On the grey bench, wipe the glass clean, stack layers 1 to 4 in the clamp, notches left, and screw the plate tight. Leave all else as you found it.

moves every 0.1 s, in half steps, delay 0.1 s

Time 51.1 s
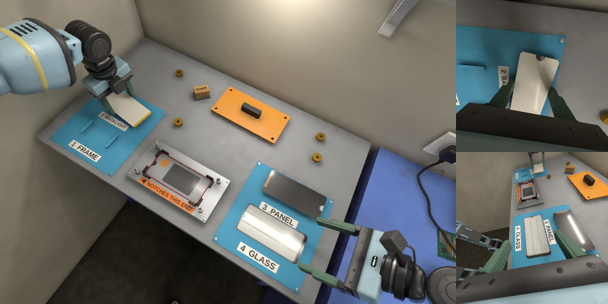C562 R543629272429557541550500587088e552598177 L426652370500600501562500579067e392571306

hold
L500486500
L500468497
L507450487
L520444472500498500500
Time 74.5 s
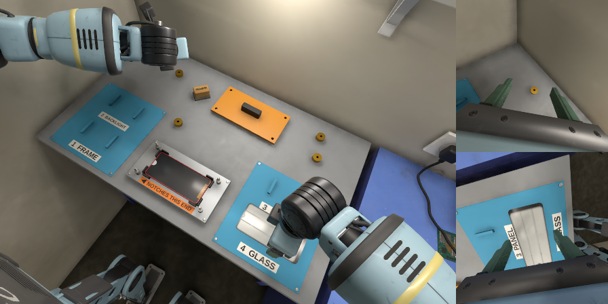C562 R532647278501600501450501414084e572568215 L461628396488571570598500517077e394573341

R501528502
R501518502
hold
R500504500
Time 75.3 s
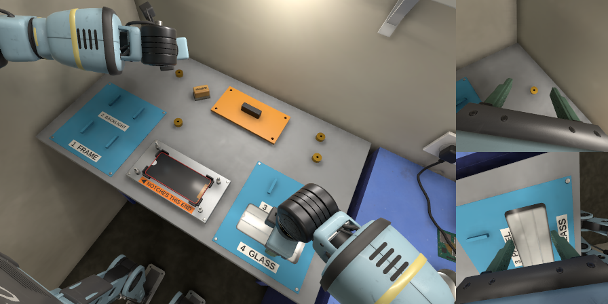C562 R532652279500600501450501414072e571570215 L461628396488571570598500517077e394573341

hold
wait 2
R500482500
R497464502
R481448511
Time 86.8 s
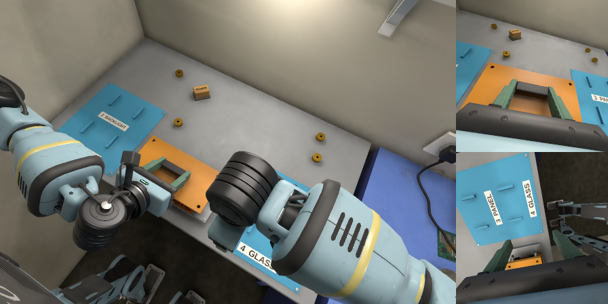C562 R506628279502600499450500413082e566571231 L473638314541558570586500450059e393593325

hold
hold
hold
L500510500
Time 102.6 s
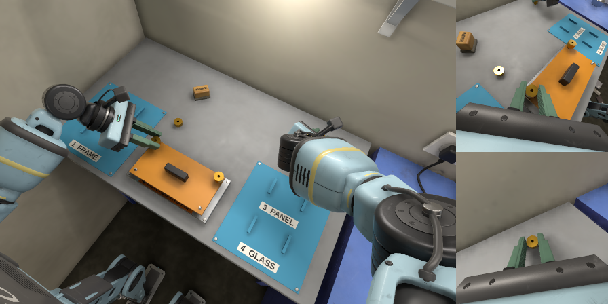C562 R569649347558557558571500430024e551566259 L460642333571571499499499400023e383614267

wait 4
R500488500 L500502500500500500512
R500472500 L500500500
R501444502 L500490500
R500426500 L500474500
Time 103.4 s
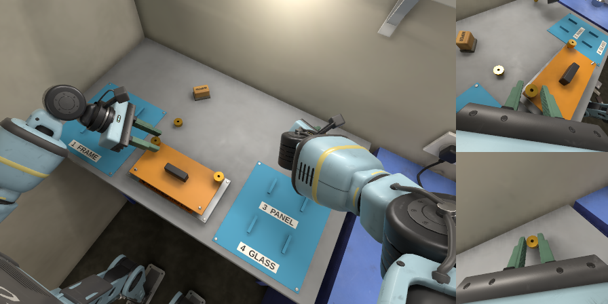C562 R569644347558557558571500430024e555561258 L460642333571571499499499400035e383614267

R501424502e531444494 L500460500
R501436502 L500452500
R500456500 L500462500e496500514
R498474501 L500476500
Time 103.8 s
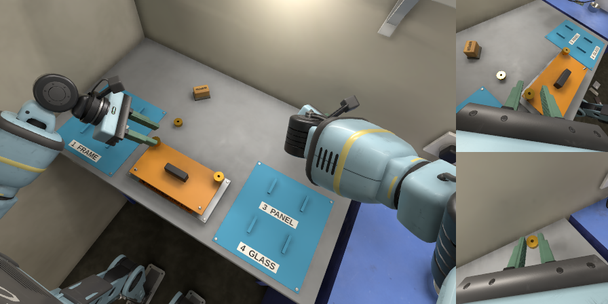C562 R569629347558557558571500430024e560552257 L460633333571571499499500400035e383615269

R500490500
R500498500
L500500500
hold
B499500500
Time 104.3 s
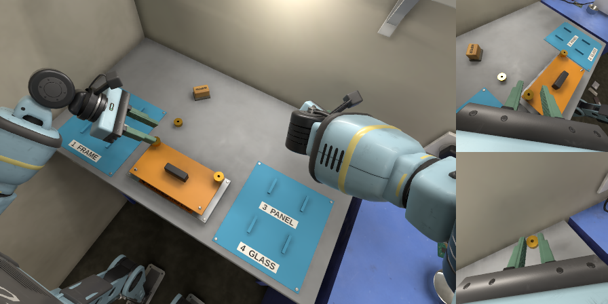C562 R569629347558557558571500430024e561551257 L460632333571571499499499400035e383615270

B493496504
B481488510
B468480516
B458473521
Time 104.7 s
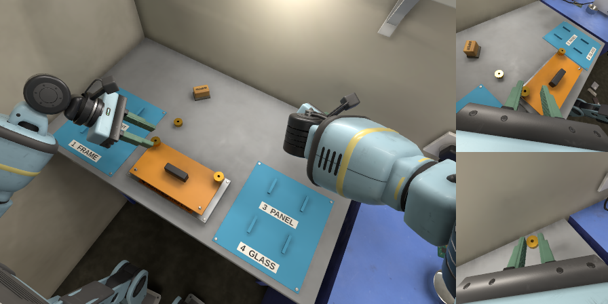C562 R566629343556558559573499432024e560551251 L457632326571571501502499400035e382615260

B452470524
B451469525
B455471523
B462476520
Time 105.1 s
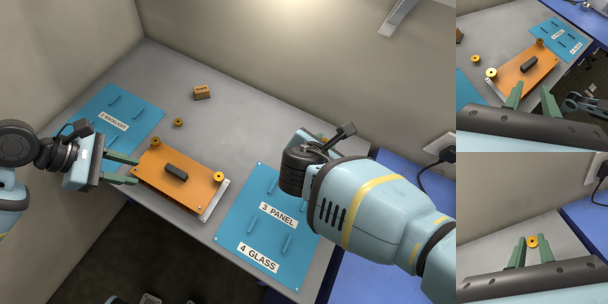C562 R559628326552557564578500437024e560551236 L452632301571571506509500400035e381615231

B473483514
B486491507
hold
hold
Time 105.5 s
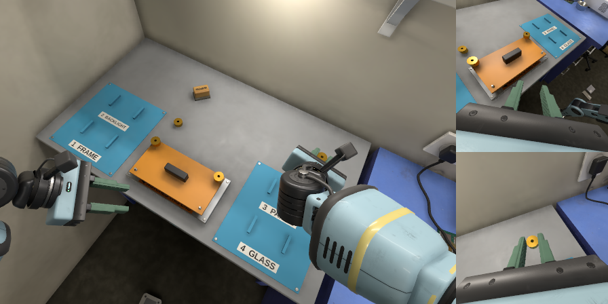C562 R557628321550557565579500439024e560551230 L450632293570571508512500401035e382615220

hold
hold
hold
hold
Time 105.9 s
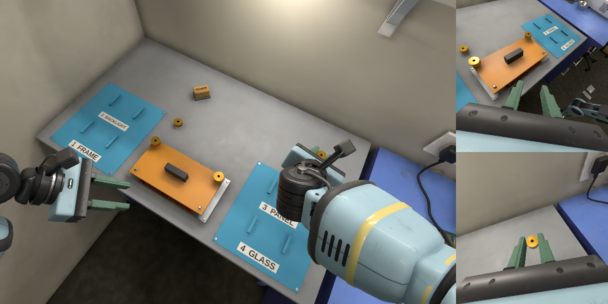C562 R557628321550557565579500439024e560551230 L450632293570571508512500401035e382615221

hold
hold
hold
R487500494
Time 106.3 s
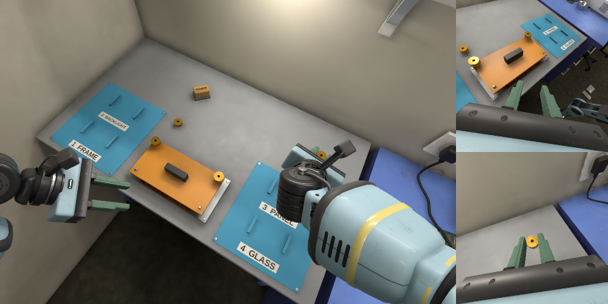C562 R557629321550557565579500439024e560551230 L450632293570571508512499401035e382615221

R471502486500498500500
R446504474
R427506465500496500500
R412508458500494500500
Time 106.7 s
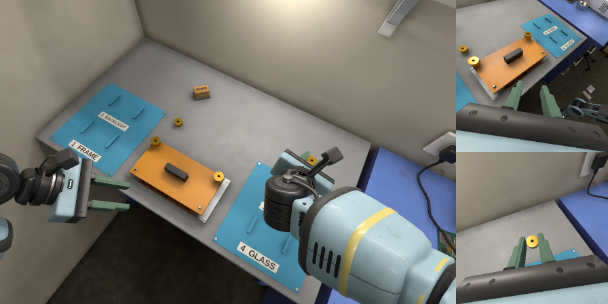C562 R544630314548557566581500441024e559552230 L450632293570571508512499401035e382615221

R404508455
R399508453500496500500
R399508453499494498500e468518522
R399508453499494498500e462518524
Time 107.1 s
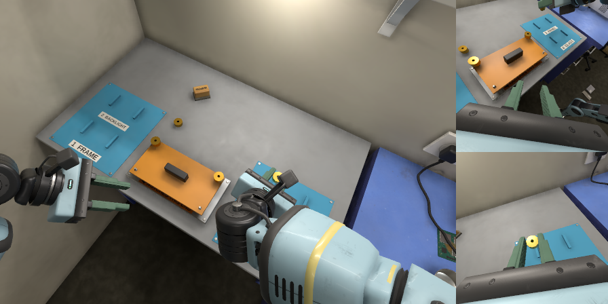C562 R525631305546557568583500444024e555556233 L450632293570571508512499401035e382615221

R399510453500494500500
R401510452500496500500
R401508454500496500500
R399508453500494500500
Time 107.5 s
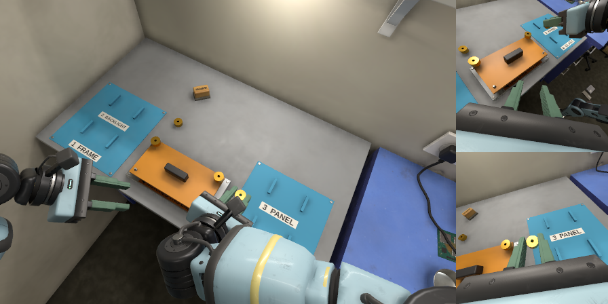C562 R504633295544557569585500447024e545562237 L450632293570571508512499401035e382615221

R403510453500494500500
R417508460500496500500
R433506469
R458504481500498500500
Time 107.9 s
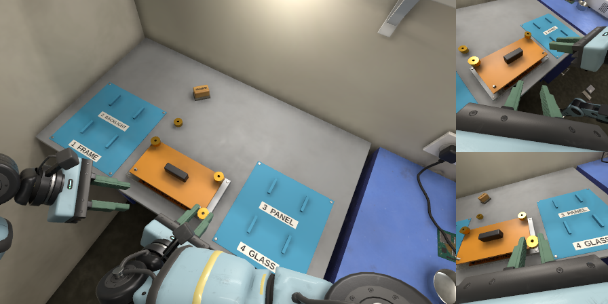C562 R486634286541557571586500449024e533569240 L450632293570571508512499401035e382615221

R478502489e481502506
R491502495
R496500500
hold
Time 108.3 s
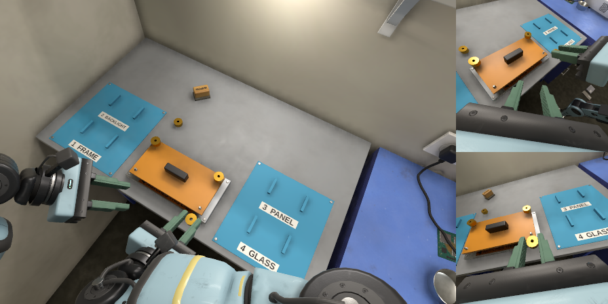C562 R482635284541557571587500450024e530570240 L450632293570571508512499401035e382614221

hold
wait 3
R506502509
R510504520
R515506531
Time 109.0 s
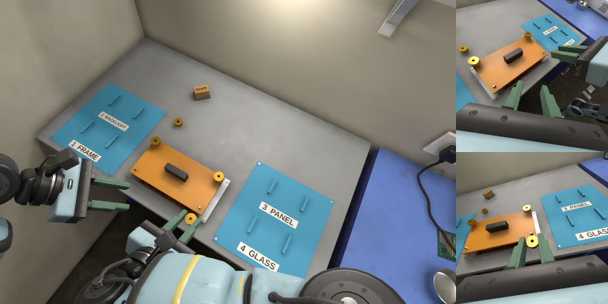C562 R483635286541557571586500450024e531569241 L450632293570571508512499401035e382614221

R516508534
R513508527
R509508516
R504510509
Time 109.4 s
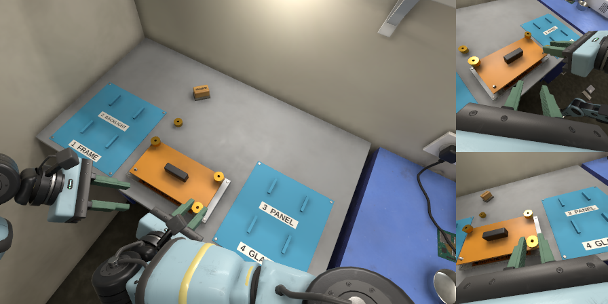C562 R486637292541557571586500450024e531569241 L450632293570571508512499401035e382614221

R502512506
R501512502
R500510500
hold
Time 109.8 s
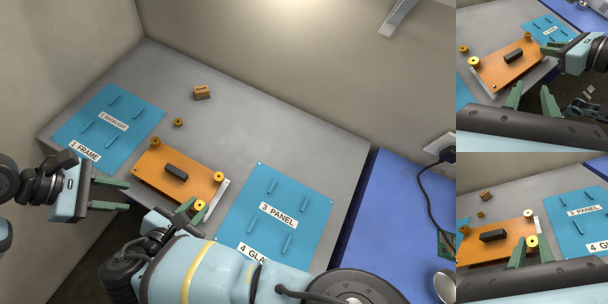C562 R486639293541557571587500450024e531570240 L450632293570571508512499401035e382614221

R500500500
hold
hold
R500500500500500500512 L503502514499494503510
R500498500 L511502532496486506500
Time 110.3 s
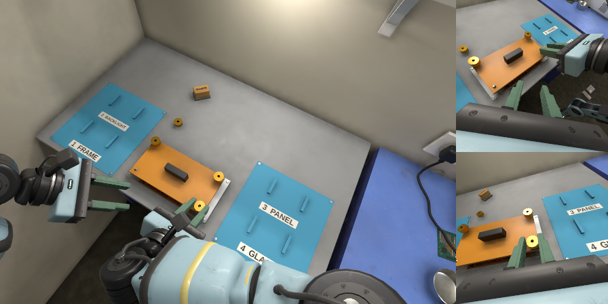C562 R486639293541557571587500450030e531570240 L450632294570571509513499401042e382615222

R500488500 L520504561493476509500
R503476497 L526506585491464515500
R509462485 L532508606491454515500
R520454470 L537508617493448514500
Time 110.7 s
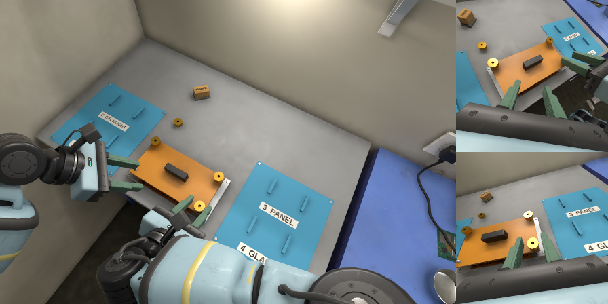C562 R488633291541557571587500450036e533568240 L457634314557579523542495409045e395614232

R535458449 L537506619494444513500e579476567
R544466433 L538504620496444512500e577468568
R543472435 L537504617501444508500e576462564
R535478447 L534504609504448505500e566458557
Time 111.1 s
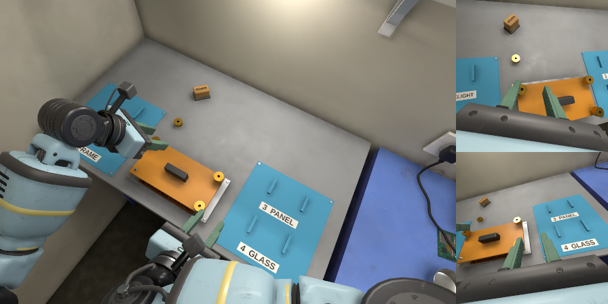C562 R495627279541557571587501450036e544563237 L464635337541583539572498430045e412607247

R522486465499500498500 L525510587503458503500e551464546
R512492482 L517514562504470500500e537472532
R505498491 L507520534503484501500e520486513
L503514512502494499500
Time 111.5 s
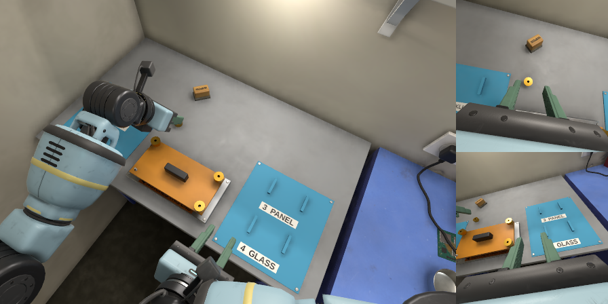C562 R499624274541557571587500450036e548562235 L468637351530582549586500448045e420601255

L498514501
L500506500
L500504500
hold
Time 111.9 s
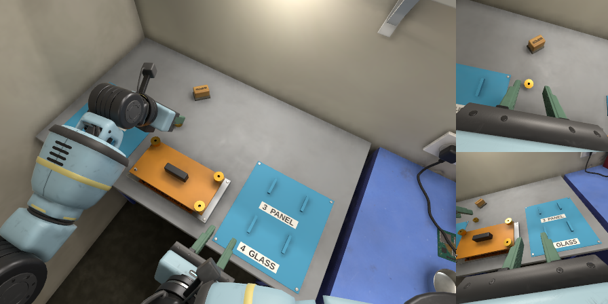C562 R499625274541557571587500450036e548562235 L468639351529582549586500449045e420601254

L500502500
hold
hold
hold
L502512506500500500490
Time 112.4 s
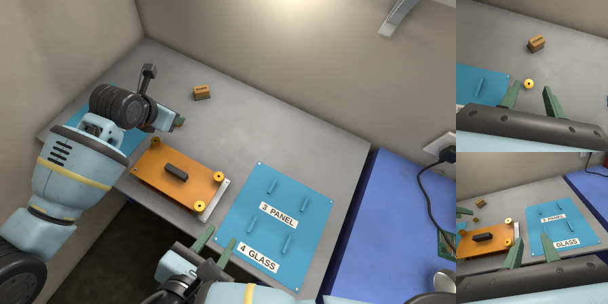C562 R499625274541557571587500450036e548562235 L468639351529582549586500449045e420601254

L503524512
L505536517
L506540519
L506540515
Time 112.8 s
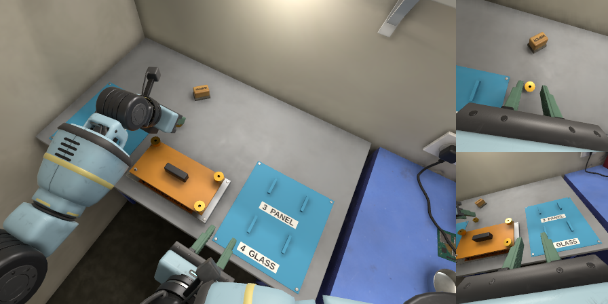C562 R499625274541557571587500450036e548562235 L469646354529582549586500449035e420599258

L506532510
L504524505
L503518503
hold
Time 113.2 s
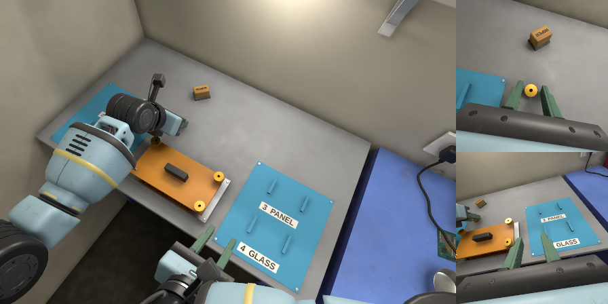C562 R499625274541557571587500450036e548562235 L470653356529582549586500449035e421598260

L501502502
hold
L500500500501500502476
hold
hold
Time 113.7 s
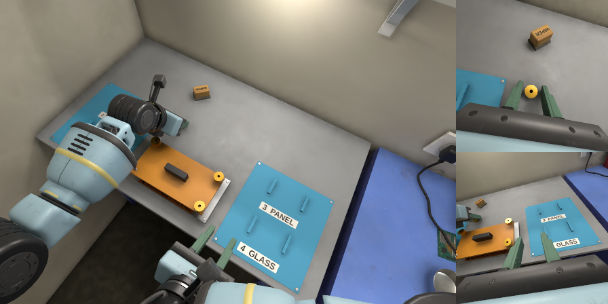C562 R499625274541557571587500450036e548562235 L470652356529582550586501449024e421597260

hold
hold
hold
L500486500
L500466500
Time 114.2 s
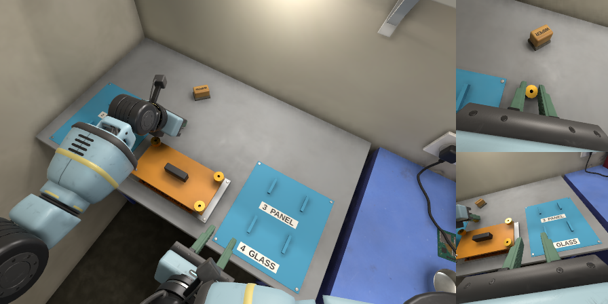C562 R499625274541557571587500450036e548562235 L470650356529582549586501449023e421598260

L500438500
L497420499501502502500
L495418493506516510500
L493430488513534523500
